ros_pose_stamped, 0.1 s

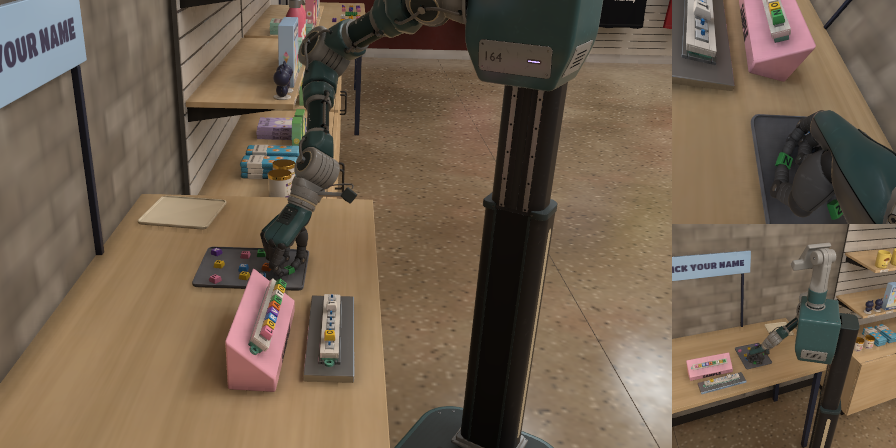R 330 -323 2, 0 0 -100, 100 -10 0, 5, tips 17 33 107, 18 61 108, 6 44 68, -10 40 61, -21 39 55. Base. Camera 1329 456 678, -76 -51 -41, -56 83 2
pose: {position: {x: 0.3304, y: -0.3228, z: 0.0021}, orientation: {x: -0.741, y: -0.672, z: 0.001, w: 0.002}}
gripper: {position: 0.0046}
thumb: {thumb_x: 0.0172, thumb_y: 0.0325, thumb_z: 0.1070}
index: {index_x: 0.0185, index_y: 0.0606, index_z: 0.1083}
middle: {middle_x: 0.0060, middle_y: 0.0437, middle_z: 0.0682}
ring: {ring_x: -0.0096, ring_y: 0.0398, ring_z: 0.0606}
little: {little_x: -0.0209, little_y: 0.0395, little_z: 0.0546}
base: {forward: 0.0000, left: 0.0000, turn_left: 0.000}

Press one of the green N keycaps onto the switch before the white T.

pose: {position: {x: 0.3316, y: -0.3164, z: 0.0253}, orientation: {x: -0.749, y: -0.663, z: 0.001, w: 0.000}}
gripper: {position: 0.0000}
thumb: {thumb_x: 0.0203, thumb_y: 0.0544, thumb_z: 0.0930}
index: {index_x: 0.0226, index_y: 0.0393, index_z: 0.0938}
middle: {middle_x: 0.0060, middle_y: 0.0437, middle_z: 0.0662}
ring: {ring_x: -0.0097, ring_y: 0.0399, ring_z: 0.0585}
little: {little_x: -0.0207, little_y: 0.0394, little_z: 0.0529}
base: {forward: 0.0001, left: 0.0000, turn_left: 0.000}
